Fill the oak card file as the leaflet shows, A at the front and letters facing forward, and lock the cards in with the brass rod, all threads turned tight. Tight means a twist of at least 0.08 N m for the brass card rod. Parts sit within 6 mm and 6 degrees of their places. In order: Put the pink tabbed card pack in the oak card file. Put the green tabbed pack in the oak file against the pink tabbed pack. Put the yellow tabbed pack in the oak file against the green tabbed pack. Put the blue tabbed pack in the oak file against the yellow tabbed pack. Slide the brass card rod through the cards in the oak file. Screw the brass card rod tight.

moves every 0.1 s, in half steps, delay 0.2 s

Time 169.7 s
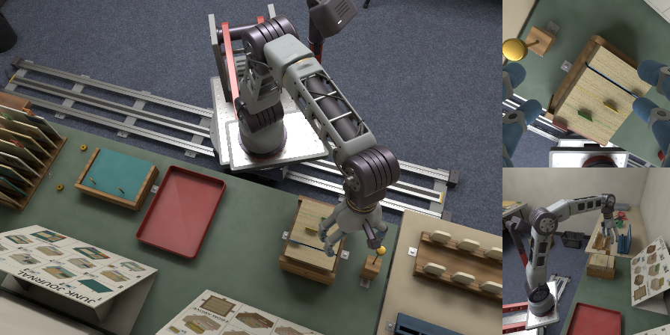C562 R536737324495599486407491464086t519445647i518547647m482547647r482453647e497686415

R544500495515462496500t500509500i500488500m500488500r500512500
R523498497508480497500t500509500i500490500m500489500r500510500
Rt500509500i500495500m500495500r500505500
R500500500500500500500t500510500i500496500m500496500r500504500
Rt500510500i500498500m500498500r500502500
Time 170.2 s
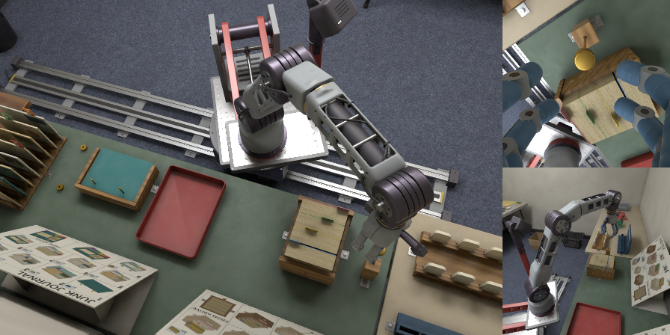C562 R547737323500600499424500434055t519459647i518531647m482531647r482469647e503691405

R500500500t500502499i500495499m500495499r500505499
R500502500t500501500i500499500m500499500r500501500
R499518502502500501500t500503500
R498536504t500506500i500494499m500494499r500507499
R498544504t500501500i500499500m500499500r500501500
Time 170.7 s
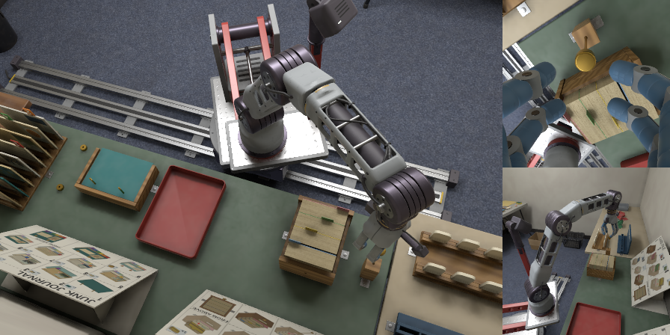C562 R547737323500600499424500435043t519468647i518527646m482527646r482473647e503691405

R499538502t500502500i500497500m500497500r500504500
R500524500t500505500i500497500m500497500r500503500
Rt500505500i500496500m500496500
Rt500505500r500502500
Rt500504499i500495499m500495499r500506499
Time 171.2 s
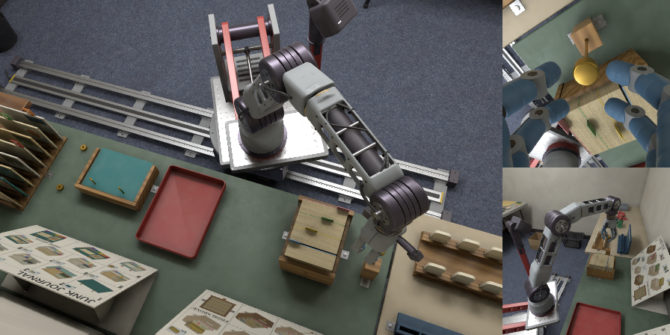C562 R547746323500600500424500434032t519475647i518523646m482523646r482478646e503691406

Rt500511497i500485495m500485495r500517495
Rt500502500i500499500m500499500r500501500
Ri500503502m500499502r500500502
Rt500497501i500504502m500501503r500499503
hold
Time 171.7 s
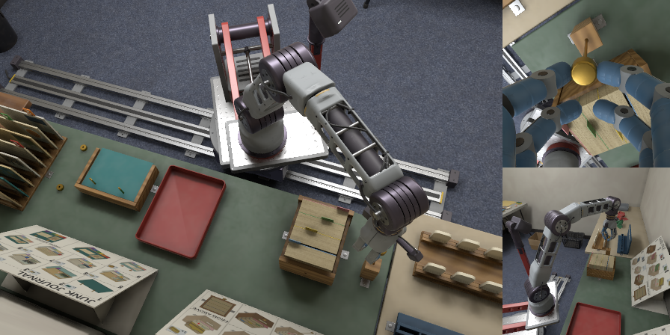C562 R547746323500600500424500434020t519481646i518517645m482515645r482486645e503691406

Rm500495500r500505500
Rm500495500r500506500
Rm500495500r500506500
Rm500495500r500506500
Rm500495500r500505500
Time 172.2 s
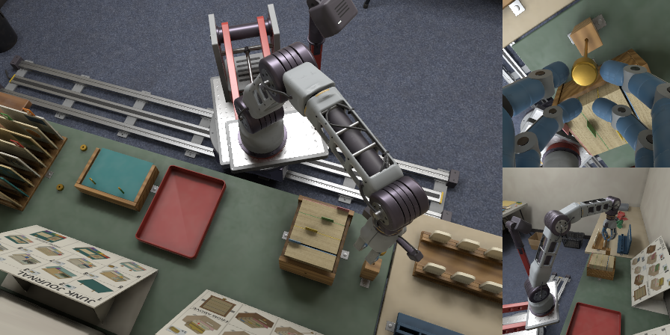C562 R547746323500600500424500434025t519479646i518520647m482511647r482490647e503691406

Rt500502500i500497500m500497499r500503499
Rt500511496i500484494m500485492r500516491
Rt500501500i500499500m500498499r500502499
Rt500500501i500499500m500498499r500503499
Rt500509497i500486495m500485493r500515493
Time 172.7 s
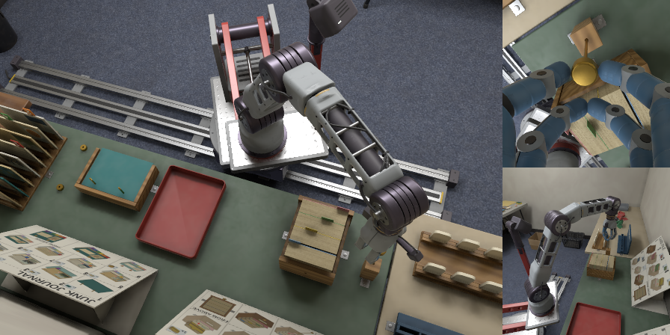C562 R547746323500600500424500434019t519481646i518516646m482507646r482495647e503691406

Rt500519492i500473487m500473484r500527483
Rt500522489i500468482m500468479r500532478
Ri500469483
Rt500522490m500468480r500532479
hold
Rt500521490
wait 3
R500476500
R500452500
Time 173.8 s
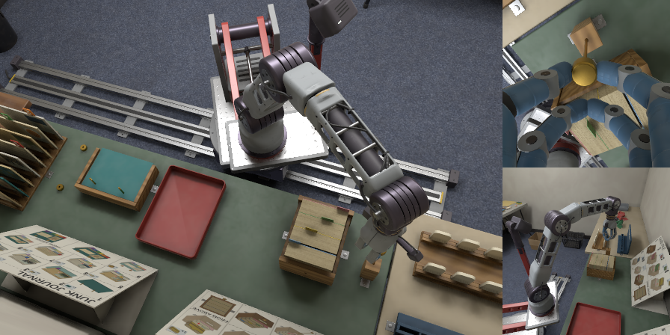C562 R547746323500600500424500434015t519483645i518514645m482506646r482496646e503691406

R500432500
R500428500
R500424500
R500426500
R498434499
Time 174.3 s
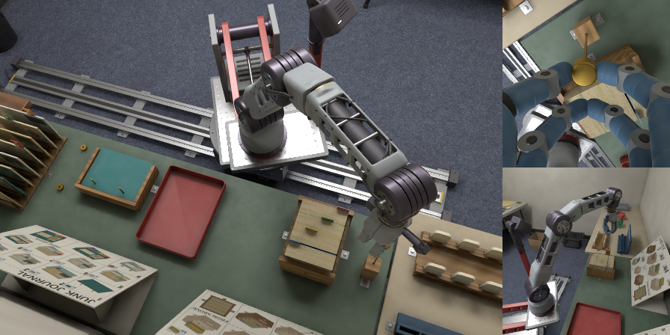C562 R547730323500600500424500435015t519483645i518514645m482506646r482496646e504692403

R497450501
R500472500
hold
hold
hold
